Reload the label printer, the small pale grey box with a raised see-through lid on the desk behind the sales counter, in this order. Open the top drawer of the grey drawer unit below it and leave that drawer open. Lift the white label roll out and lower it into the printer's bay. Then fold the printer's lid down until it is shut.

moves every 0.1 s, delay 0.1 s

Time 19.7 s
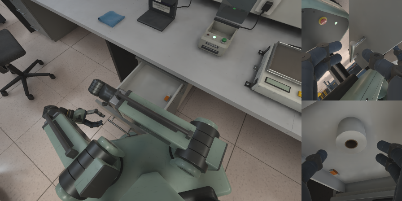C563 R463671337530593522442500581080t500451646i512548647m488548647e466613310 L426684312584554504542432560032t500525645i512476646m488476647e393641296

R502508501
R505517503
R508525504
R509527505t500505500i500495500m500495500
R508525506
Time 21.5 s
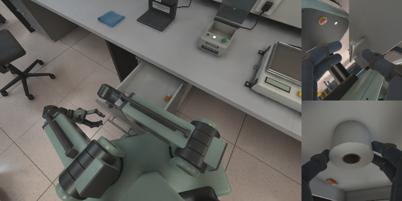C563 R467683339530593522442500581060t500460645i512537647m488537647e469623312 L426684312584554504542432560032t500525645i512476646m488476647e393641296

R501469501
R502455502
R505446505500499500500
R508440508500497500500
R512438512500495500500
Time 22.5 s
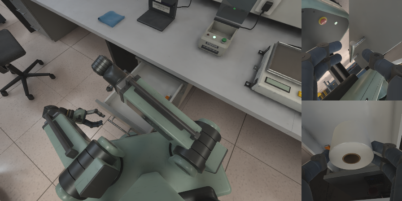C563 R476642348527593525433500574060t500460645i512537647m488537647e478588318 L426684312584554504542432560032t500525645i512476646m488476647e393641296

R526440527501491499500
R528441527501490499500
R531444528501490499500
R535447528501490499500
R540451529501490499500
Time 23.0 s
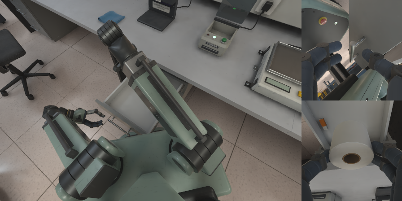C563 R487617360524593530423499564060t500460645i512537647m488537647e489569326 L426684312584554504542432560032t500525645i512476646m488476647e393641296

R544455530501489499500
R549460531501489499500
R553466531501489499500
R556471531501489499500
R558476530501489499500
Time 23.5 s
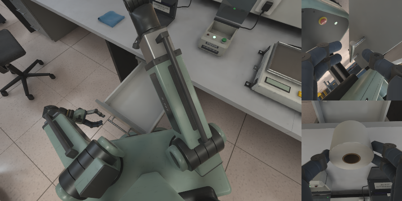C563 R507599373519592534414499551060t500460645i512537647m488537647e507556335 L426684312584554504542432560032t500525645i512476646m488476647e393641296

R560481530501489500500
R562486529501489500500
R563490529501489499500
R564493528501489499500
R565496527501489499500
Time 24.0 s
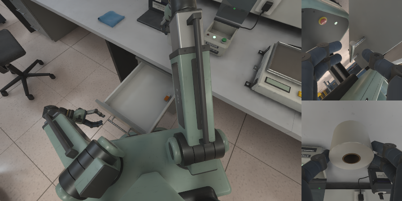C563 R530593385513592537407499537060t500460645i512537647m488537647e525551342 L426684312584554504542432560032t500525645i512476646m488476647e393641296

R565498527501490499500
R565499526502490499500
R565500527502490499500
R565500526502490499500
R565500527501490499500
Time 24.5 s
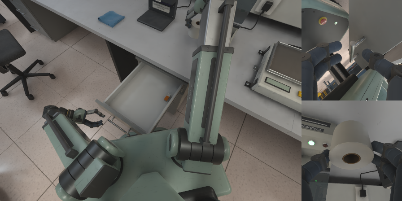C563 R560592398507591540402499520060t500460645i512537647m488537647e555550353 L426684311584554504542432560032t500525645i512476646m488476647e393641296

R565499527501490499500
R565499527502490499500
R562499525502491499500
R558499523502491499500
R548500520502493499500
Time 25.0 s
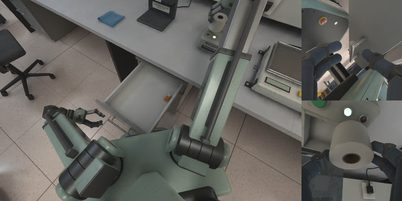C563 R588592409502591542400499506060t500460645i512537647m488537647e581549364 L426684311584554504542432560032t500525645i512476646m488476647e393641296

R537499515501494499500
R524500510
R512499505
hold
R500499500501500500500
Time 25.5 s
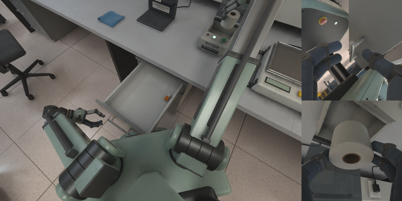C563 R600593414499590543400500499060t500460645i512537647m488537647e590549368 L426684311584554503542432560032t500525645i512476646m488476647e393641296

hold
hold
R500508506
R500517513
R499528517
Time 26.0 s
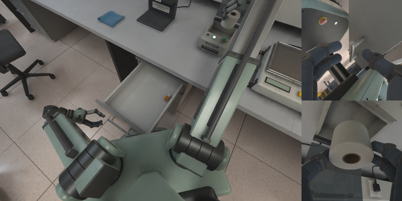C563 R600594415499590544400500499060t500460645i512537647m488537647e591551369 L426684311584554504542432560032t500525645i512476646m488476647e393641296

R499534516
R499537511
R500537506
R500533502
R500526501
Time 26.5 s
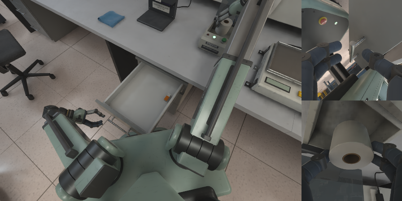C563 R600609420499590544400500499060t500460645i512537647m488537647e590564373 L426684311584554504542432560032t500525645i512476646m488476647e393641296

R500520500
R500514500
R500509500
hold
hold
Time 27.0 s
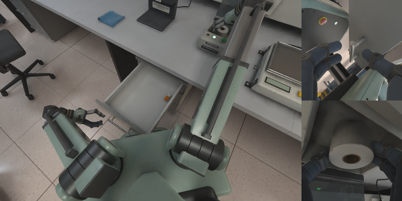C563 R600616421499590544400500499060t500460645i512537646m488537647e590569372 L426684311584554504542432560032t500525645i512476646m488476647e393641296

hold
R500499500
hold
hold
hold
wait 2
